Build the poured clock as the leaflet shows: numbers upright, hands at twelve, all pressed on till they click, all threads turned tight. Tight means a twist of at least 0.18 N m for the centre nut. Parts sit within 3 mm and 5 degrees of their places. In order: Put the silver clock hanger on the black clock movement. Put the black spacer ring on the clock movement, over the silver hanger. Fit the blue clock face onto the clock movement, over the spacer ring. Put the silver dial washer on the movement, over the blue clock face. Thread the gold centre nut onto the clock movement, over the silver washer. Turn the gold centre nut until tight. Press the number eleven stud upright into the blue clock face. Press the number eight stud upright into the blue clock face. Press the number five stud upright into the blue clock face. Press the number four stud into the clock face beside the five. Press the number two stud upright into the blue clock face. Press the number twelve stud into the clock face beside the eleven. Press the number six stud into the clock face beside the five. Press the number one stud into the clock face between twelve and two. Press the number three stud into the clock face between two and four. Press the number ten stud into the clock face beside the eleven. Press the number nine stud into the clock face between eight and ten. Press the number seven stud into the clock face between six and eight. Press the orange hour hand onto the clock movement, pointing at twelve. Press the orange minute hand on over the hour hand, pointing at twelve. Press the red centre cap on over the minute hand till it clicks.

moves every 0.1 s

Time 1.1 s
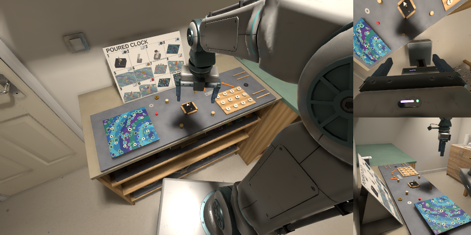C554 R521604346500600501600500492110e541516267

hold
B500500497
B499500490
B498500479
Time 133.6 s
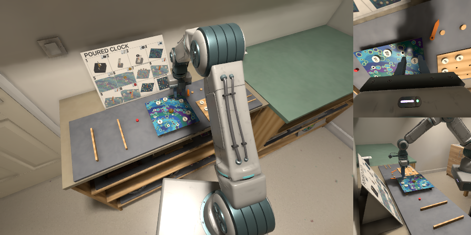C554 R510652400500600500596500528031e524546328

R555502504500494500500e525496502
R555502503500494500500
R554502504500494500500
R554502504500495500500
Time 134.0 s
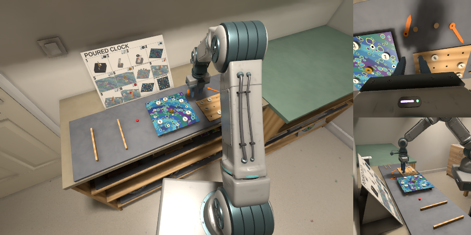C554 R533652402500600501593500536034e535545329

R555503504499495500500
R547507503499495500500
R533513502
R517513501500498499500
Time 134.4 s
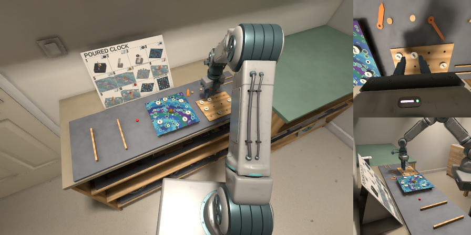C554 R549655403499600500591501540034e545547331

R506508500
R501502500
hold
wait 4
R500508500
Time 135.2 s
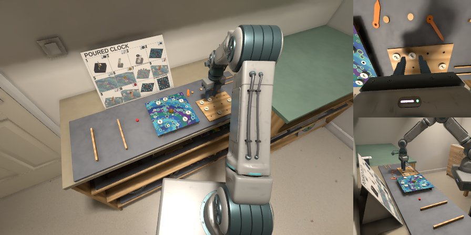C554 R550657403500600500591500541034e546548332

R500516500
R500517500
R500512499
R500506499
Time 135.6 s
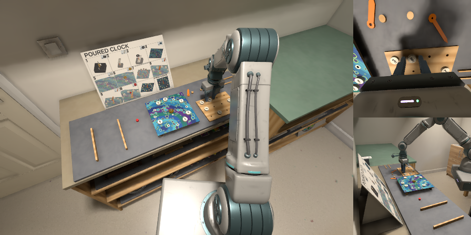C554 R550663403500600499591500541034e546551335

hold
hold
R500500500500500500481
hold
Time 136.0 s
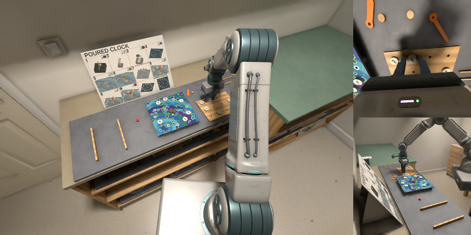C554 R550664403500600500591500541033e546551335

hold
hold
hold
R500500500500500500504
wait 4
R500487500
R499475499
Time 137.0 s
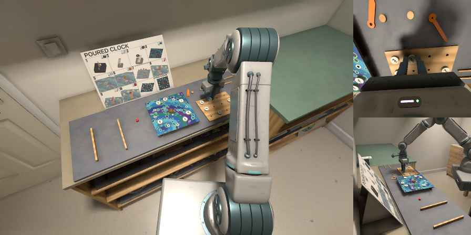C554 R550661403500600500591500541022e546550334

R492467492501503500500
R483470482500506500500
R473480473500509500500
R467491467500510500500
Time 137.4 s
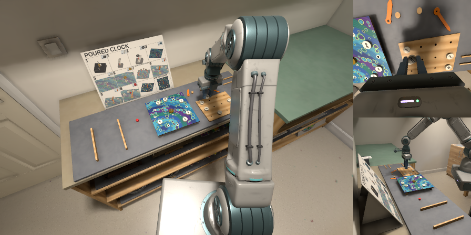C554 R544651396500600500594500534022e542541326

R464498464500511500500
R464498464499512500500
R464498463499512500500
R464499464500512500500
